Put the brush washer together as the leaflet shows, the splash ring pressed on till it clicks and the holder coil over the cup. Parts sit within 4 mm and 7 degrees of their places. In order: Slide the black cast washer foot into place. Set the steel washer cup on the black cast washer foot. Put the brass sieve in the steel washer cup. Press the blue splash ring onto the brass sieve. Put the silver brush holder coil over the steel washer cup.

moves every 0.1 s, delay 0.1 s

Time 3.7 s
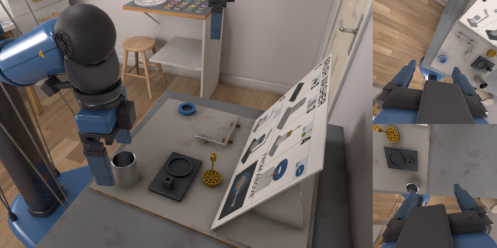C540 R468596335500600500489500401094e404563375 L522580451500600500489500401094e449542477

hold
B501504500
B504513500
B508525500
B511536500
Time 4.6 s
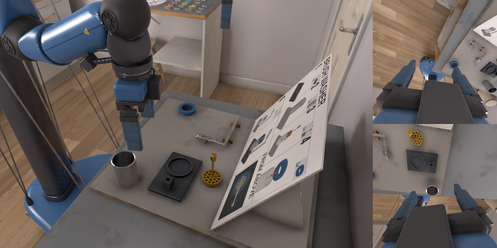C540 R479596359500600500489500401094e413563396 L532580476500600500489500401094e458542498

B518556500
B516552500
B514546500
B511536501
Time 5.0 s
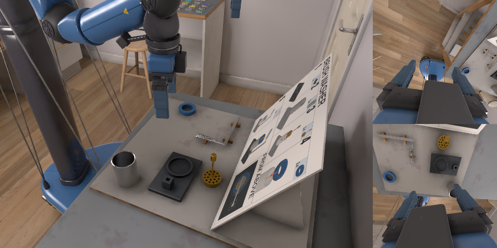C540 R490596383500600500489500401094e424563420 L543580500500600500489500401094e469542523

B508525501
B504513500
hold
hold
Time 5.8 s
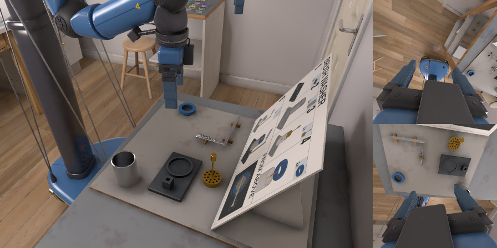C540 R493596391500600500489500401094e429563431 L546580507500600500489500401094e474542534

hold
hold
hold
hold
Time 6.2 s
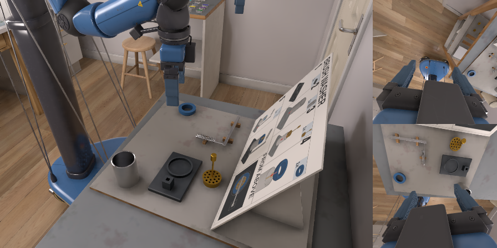C540 R494596392500600500489500401094e429563431 L547580509500600500489500401094e474542534

R500502500 L500502500
R500509501e500509500 L500509501e500509500
R500517502e500518500 L500518502e500518500
R500523501e499522500 L500524501e499522500
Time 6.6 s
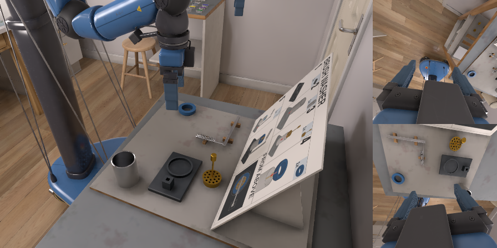C540 R493600392500600500489500401094e429564431 L546584508500600500489500401094e473544534

R500524500e499521501 L501524500e499521500
R500523499e499520500 L500522499e500521500
R500520499e500520500 L499520499e500520500
R499516500e501520500 L499517500e500519500
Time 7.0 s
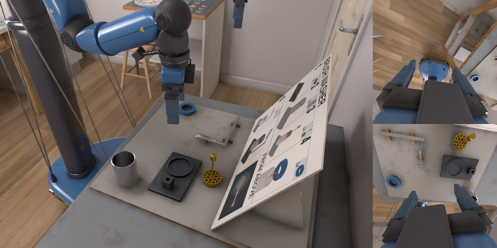C540 R494610392500600500489500401094e428574432 L546594508500600500489500401094e473553534

R499510501e501518499 L499510501e501517500
L500503501
R500500500
hold
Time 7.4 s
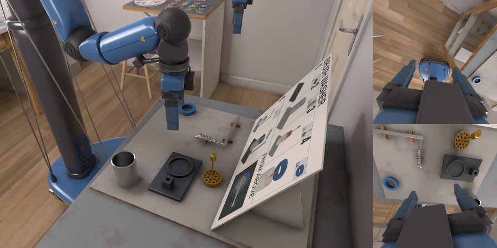C540 R494614392500600500489500401094e429581431 L546598508500600500489500401094e474560534

hold
hold
R501491500498500496494
R502481498495502492500
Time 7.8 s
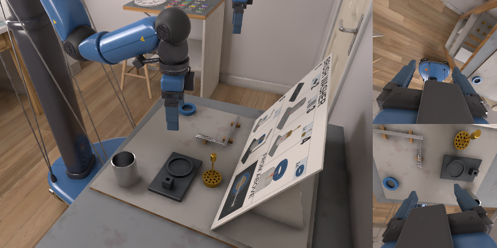C540 R494613392501600499489500401094e429581431 L546598508500600500489500401094e474560534

R503475495493506489500
R503475491492512488500
R502488487496520491500
R501506484501527496500
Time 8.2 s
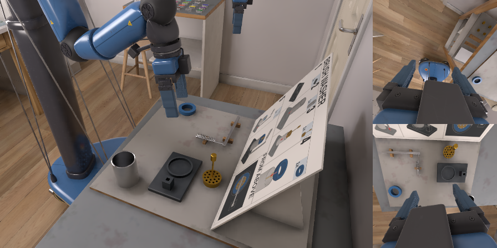C540 R495603389516598488475492404088e425582433 L546598509500600500489500401094e474560534

R501519483504530500500
R501524483506531502500
R500526484506531503500
R500525484506531502500
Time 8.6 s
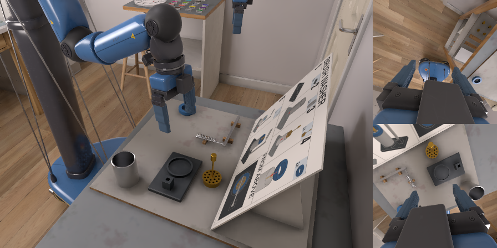C540 R496612381510599489434498425088e427581431 L546598508500600500489500401094e474560534

R499524484506531502500
R500524485506530502500
R500525486506529502500
R500524487505527502500
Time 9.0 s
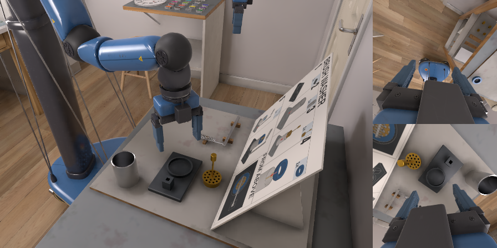C540 R496623374502600495407500463088e431578426 L546598508500600500489500401094e474560534

R501521490504520501500
R500516494502512500500
R500508498501506500500
R500501500
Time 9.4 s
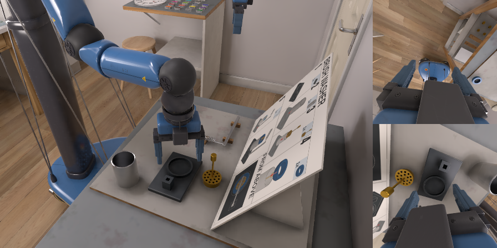C540 R496632370499600500401500489088e434576421 L546598508500600500489500401094e474560534

hold
hold
R500500500
hold
R500500500
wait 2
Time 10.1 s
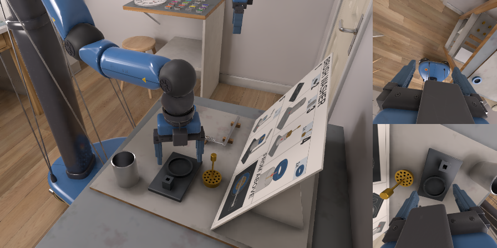C540 R496632370500600501401500490088e434576421 L546598508500600500489500401094e474560534

R500506501
R500512501
R500515500
R500513500
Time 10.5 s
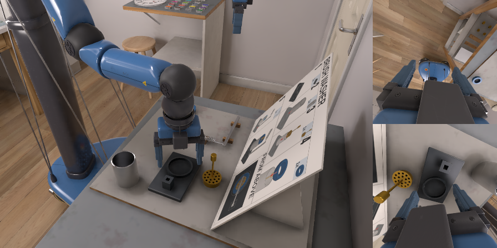C540 R496636371500600501401500490088e434576421 L546598508500600500489500401094e474560534

R500509500
R500504501500500500463
R500502500
R500501500
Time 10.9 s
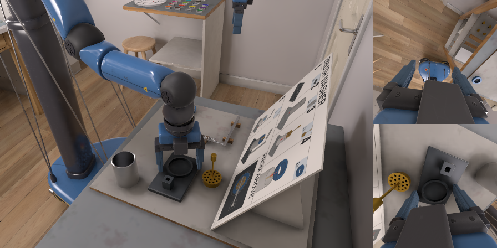C540 R496639371500600501401500490088e434576421 L546598508500600500489500401094e474560534

hold
hold
hold
R497500502500491500500
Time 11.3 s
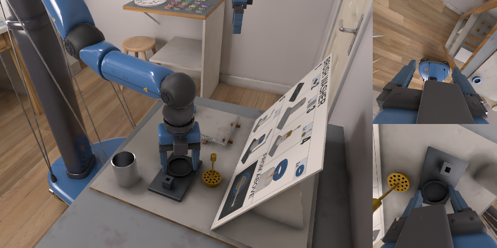C540 R496639371499600501401499490067e434576421 L546598508500600500489500401094e474560534

R493500504500480500500
R487500506500469500500
R484500508500461500500
R483500508500458500500
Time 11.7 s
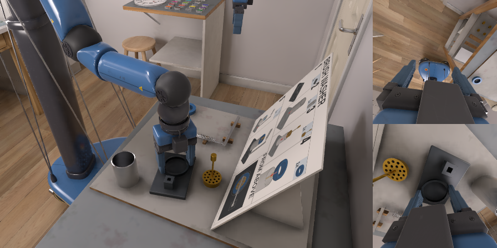C540 R492639372500600500410500456067e432577423 L547598508500600500489500401094e474560534

R483500508500457501500
R483500508500457501500
R484500508500459501500
R487500507500466501500
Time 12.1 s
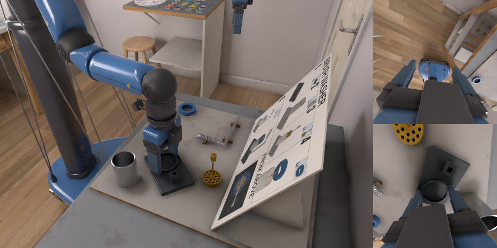C540 R485639376500600500455500411067e425581427 L546598508500600500489500401094e474560534

R490500505500475501500
R494500503500487501500
hold
hold
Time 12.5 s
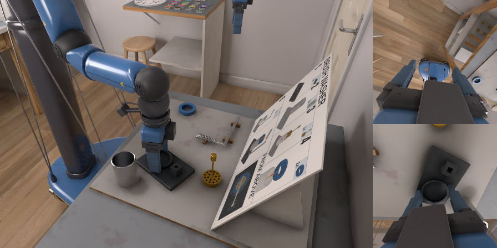C540 R482639377500600500483500401067e422582430 L546598508500600500489500401094e474560534

R499500501500499500517
R500500501500500500500
hold
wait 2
R500499500
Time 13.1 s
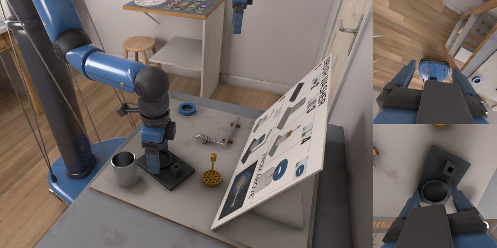C540 R482640377500600500483500401084e422582430 L546598508500600500489500401094e474560534

hold
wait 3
R500492500
R500482500499500499500
R500470500
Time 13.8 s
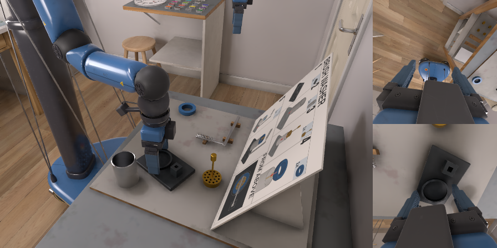C540 R482638377500600500483500401084e422582430 L546598508500600500489500401094e474560534

R498462499499501498500
R494459495498504497500
R489462492498508497500
R483474488499512497500
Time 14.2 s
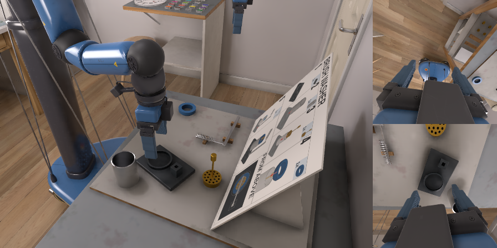C540 R481623376503600497480498402084e421582430 L546598508500600500489500401094e474560534

R478488484499515496500
R476496483499516496500
R476499483500516497500
R477502484500515497500
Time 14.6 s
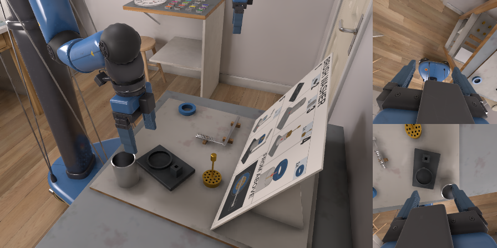C540 R472615370508599494460498408084e417583430 L546598508500600500489500401094e474560534

R480503486499514497500
R486505491499510498500
R491507495500506499500
R496505497
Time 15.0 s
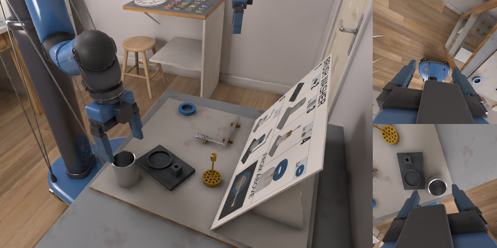C540 R464617364511599492442500418084e413584431 L546598508500600500489500401094e474560534

hold
hold
hold
hold
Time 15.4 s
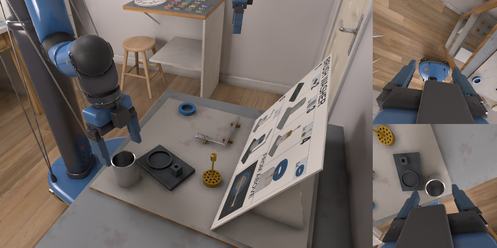C540 R463618363511599492440500420084e413584431 L546598508500600500489500401094e474560534

hold
hold
R500499500
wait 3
R499509501
R499518501
R499522500
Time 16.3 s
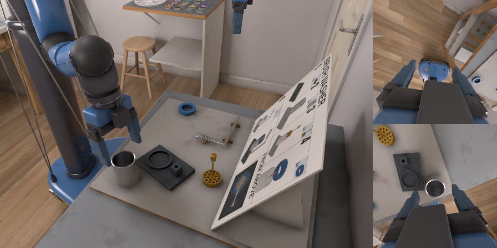C540 R463619363511599492440500420084e413584431 L546598508500600500489500401094e474560534

R499521500
R500514500
R500506500500500500460
R500501500500500500460
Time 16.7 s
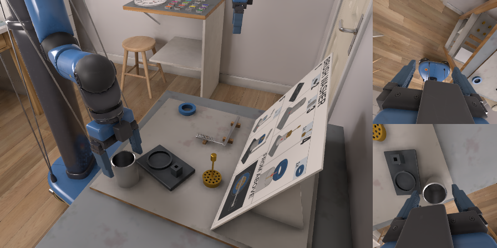C540 R463628363511599492440500420084e412585433 L546598508500600500489500401094e474560534

R500501500500500500460
hold
R500500500499500500460
hold
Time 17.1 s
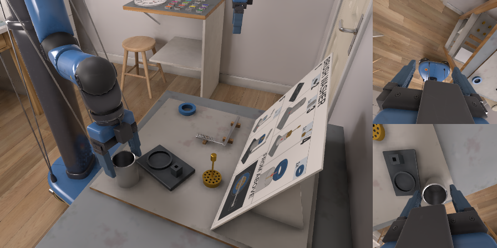C540 R463629363511599492441500420067e412585433 L546598508500600500489500401094e474560534

R500499501500500500500
hold
hold
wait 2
R501492501
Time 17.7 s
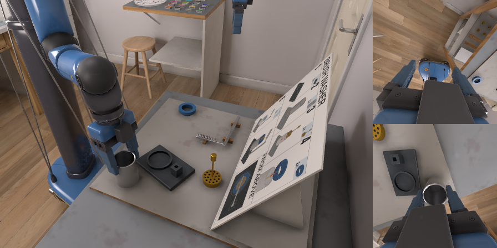C540 R463629363511599492441500420057e412585433 L546598508500600500489500401094e474560534

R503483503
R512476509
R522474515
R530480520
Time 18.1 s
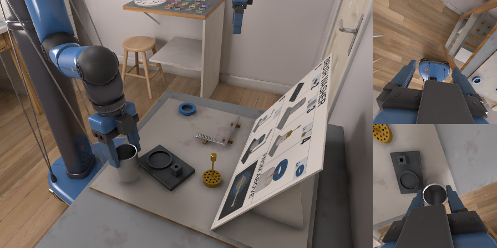C540 R465622365511599492441500420057e413584432 L546598508500600500489500401094e474560534

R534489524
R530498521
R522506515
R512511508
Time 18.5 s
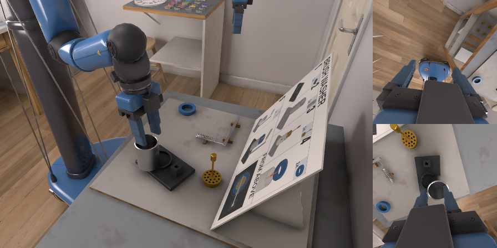C540 R479617375511599491441499420041e418584432 L546598509500600500489500401094e474560534

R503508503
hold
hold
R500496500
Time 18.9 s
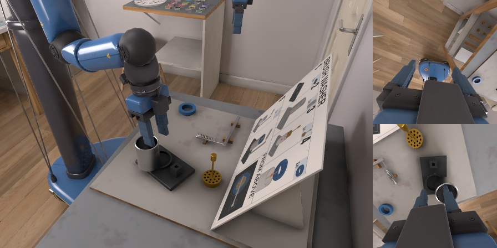C540 R482620377511599492440500420041e418584433 L546598508500600500489500401094e474560534

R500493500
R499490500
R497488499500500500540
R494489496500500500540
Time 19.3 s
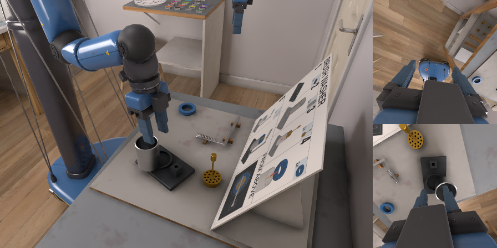C540 R482618377511599492441500420041e418584433 L546598508500600500489500401094e474560534

R491491494500500500540
R490493493500500500540
R490496493500500500531
R492498494
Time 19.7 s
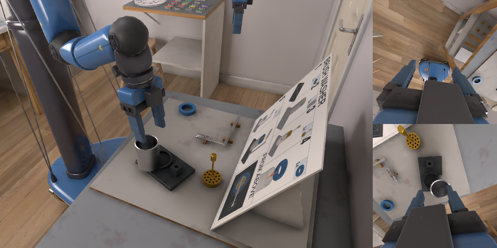C540 R478614375511599492441500420065e418583432 L546598508500600500489500401094e474560534

R495499496
hold
hold
hold
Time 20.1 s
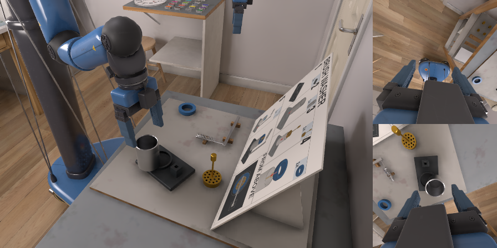C540 R476613373511599492441500420082e417583431 L546598508500600500489500401094e474560534

hold
hold
hold
R499500500
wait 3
R499509500
R499519500
R499523500
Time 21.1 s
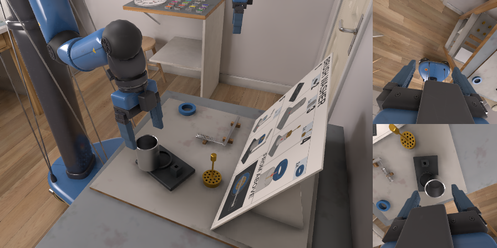C540 R476616373511599492441500420082e417584432 L546598508500600500489500401094e474560534

R499520501
R499513501
R500506500500500500460
R500502500500500500460
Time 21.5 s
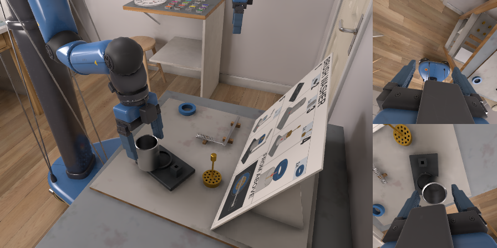C540 R476623373511599492441500420082e415584434 L546598508500600500489500401094e474560534

R500501500500500500460
hold
hold
R499500500500500500469
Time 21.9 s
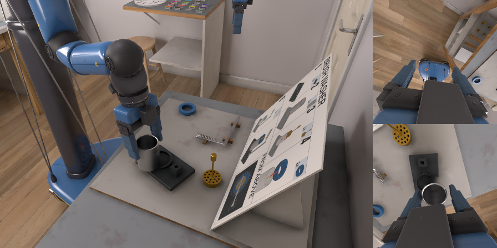C540 R476624373511599492441500420065e415584434 L546598508500600500489500401094e474560534

hold
hold
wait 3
R502495502
R505490504
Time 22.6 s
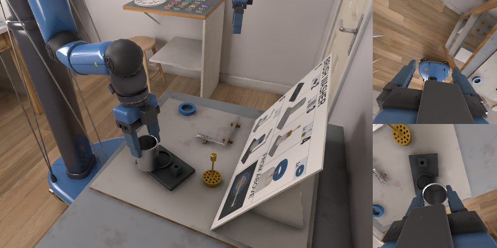C540 R476624373511599492441500420057e415584434 L546598508500600500489500401094e474560534

R511490507
R515494510
R513500509
R508505505
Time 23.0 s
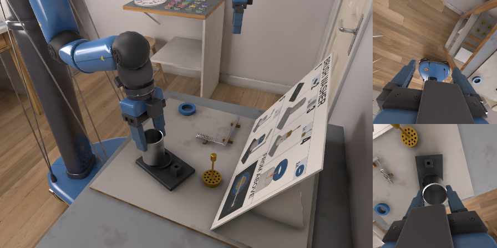C540 R480621376511599492441500420057e417584433 L546598508500600500489500401094e474560534

R503504502
hold
hold
hold
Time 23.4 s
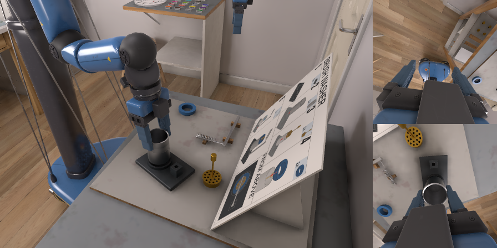C540 R482623377511599492441500420057e418584433 L546598508500600500489500401094e474560534

hold
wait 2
R500500500
R500501500499500501500
R500502500
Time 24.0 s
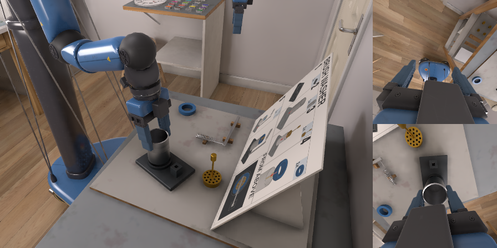C540 R482623377511599492441500420057e417584434 L546598508500600500489500401094e474560534

R501503501
R500505501
R500505501
R500504500
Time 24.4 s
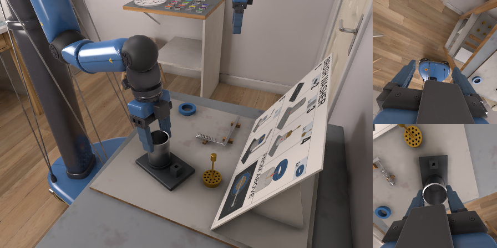C540 R482624377510599491441499420057e417584434 L546598508500600500489500401094e474560534

R500504500
R499503500
hold
hold
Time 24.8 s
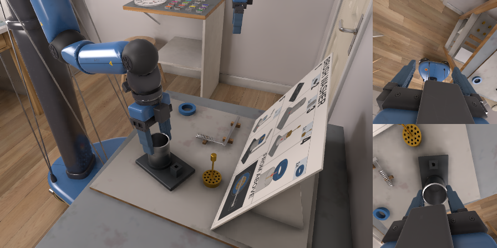C540 R482626377510599491441499420057e417584434 L546598508500600500489500401094e474560534

hold
R500501500500500500520
R500500500
hold
hold
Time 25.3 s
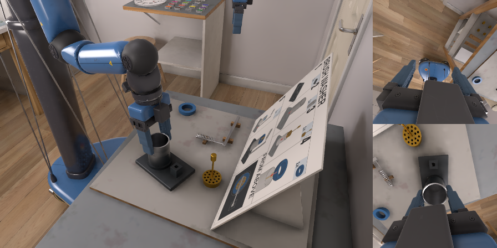C540 R482626377510599491441499420065e417584434 L546598508500600500489500401094e474560534

hold
hold
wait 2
R501490499
R505480498500500499466
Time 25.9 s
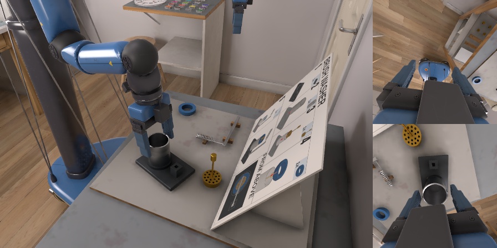C540 R482626377510599491441499420077e417584434 L546598508500600500489500401094e474560534

R518474492499500498500
R532473486498500497500
R543480481497500496500
R548489478497500495500
